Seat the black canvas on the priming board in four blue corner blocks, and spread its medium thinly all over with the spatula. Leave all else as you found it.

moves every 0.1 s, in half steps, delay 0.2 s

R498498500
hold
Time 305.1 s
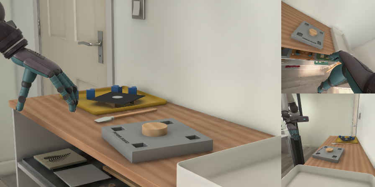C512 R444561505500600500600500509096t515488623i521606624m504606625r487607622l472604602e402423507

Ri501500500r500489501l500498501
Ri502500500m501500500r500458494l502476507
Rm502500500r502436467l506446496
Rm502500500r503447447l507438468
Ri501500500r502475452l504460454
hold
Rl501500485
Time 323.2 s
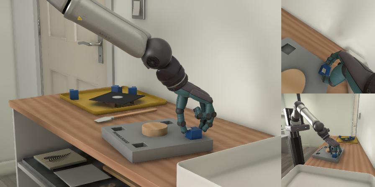C512 R532584547502600500592498540041t515519624i523575625m506575625r490540566l479539560e431488530

R447466596500506500500
R435486615500506500500
R430494623500508500500
R428496626500508500500
R428498626500508500500
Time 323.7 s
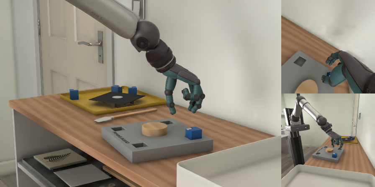C512 R523577564502600501593498537042t515518624i523575625m506576625r490540566l479539560e426474541

R428498626500506502500
R428498624500506502500
R430496623500508500500
R430498623500508500500
R431496621500508500500
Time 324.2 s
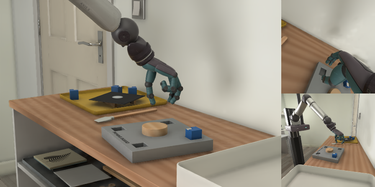C512 R510577590501600501595499532042t515518624i523575625m506576625r490540566l479539560e420467562

R435498613
R447496594500506500500
R458498568
R474498541
R486498519
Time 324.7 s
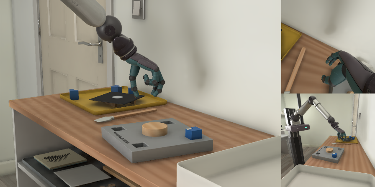C512 R499577611501600500596499528042t515518624i523575625m506576625r490540566l479539560e409466583

hold
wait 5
R500498496
hold
hold
hold
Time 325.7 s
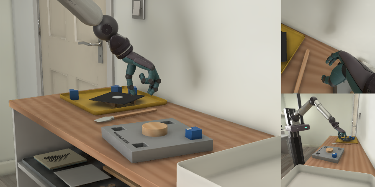C512 R498577614501600500596499527042t515518624i523575625m506576625r490540566l479539560e408466586

hold
B504502500
B514508500
B528516500
B540522500
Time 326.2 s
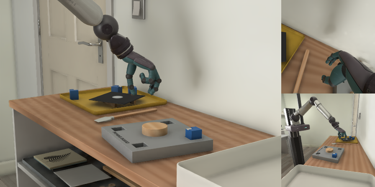C512 R499576615501600501596498527042t515518624i523575625m506576625r490540566l479539560e410466587

B546525501
B545525501
B537521500
B524514500
B510505500
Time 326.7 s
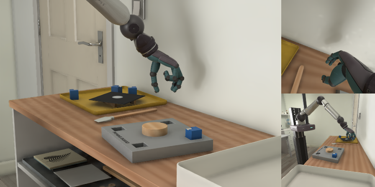C512 R521577630501600500596499527042t515518624i523575625m506576625r490540566l479539560e430466601

hold
hold
hold
hold
hold
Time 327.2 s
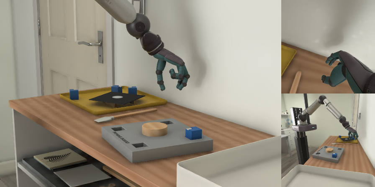C512 R522576630501600500596499527042t515518624i523575625m506576625r490540566l479539560e432466602

hold
hold
R486498517
R474498543500502500500
R455498577500504500500
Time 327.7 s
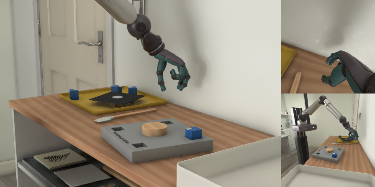C512 R522577631501600500596499527042t515518624i523575625m506576625r490540566l479539560e432466603

R442498604500506500500
R431498621500508500500
R426496630500508500500
R422498632500508500500
R423496634500508500500
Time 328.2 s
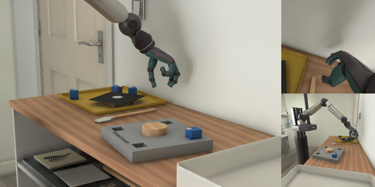C512 R513577650501600500597499524042t515518624i523575625m506576625r490540566l479539560e419471620

R423496634500508500500
R423496634500508500500
R421498636500508500500
R422500632500508500500
R429512619500508502500
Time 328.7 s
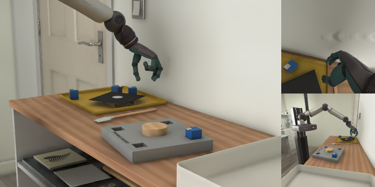C512 R499577678500600500598500518042t515518624i523575625m506576625r490540566l479539560e401483636

R439524600
R458538568500504500500
R474542541
R488532517
hold
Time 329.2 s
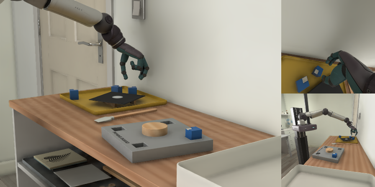C512 R489582697500600499599500514042t515518624i523575625m506576625r490540566l479539560e395496642

hold
R498500498
hold
hold
R498514498
R498530498
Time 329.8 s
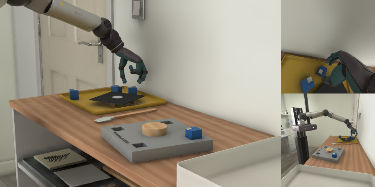C512 R488584698500600500599500514042t515518624i523575625m506576625r490540566l479539560e395498642

R498544498
R498546498
R498534496
hold
hold
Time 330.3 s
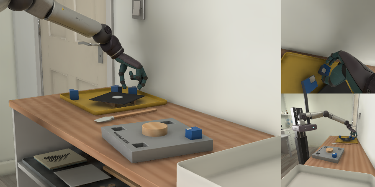C512 R488592698500600500599500514042t515518624i523575625m506576625r490540566l479539560e396503643

Rt500506500i500494500m500494500
Rt500502500i500499500m500499500
Rt500510498i500495499m500495498r500500498l500501499
Rt500504500i500495500m500495500r500500501l500501500
Ri500496500m500495500r500500501
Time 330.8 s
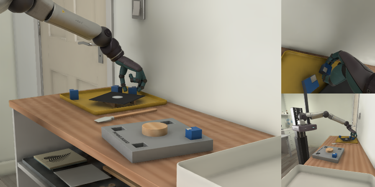C512 R488593698500600500599500514035t515522624i523572625m506573625r490540566l479539559e396504643

Rt500496501i500501500m500500501r500500501l500500501
Rt501508498i500498499m500499499r500500499l500500499
Rt502518495i499493498m500495497r500500497l500500497
Rt502526492i499487497m500488496l501500497
Rt502522493m500488496r500500497
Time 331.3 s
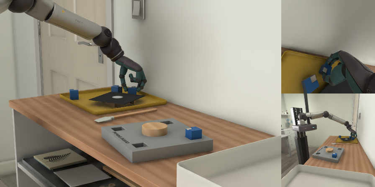C512 R488593698500600500599500514028t516526623i524570625m506570625r490540565l478540559e396504643

Ri499487497r500500497l501501498
Rl500500498
Rr500500497l500500498
Rr500500497l500500498
hold
R500494498r500501497l500501498
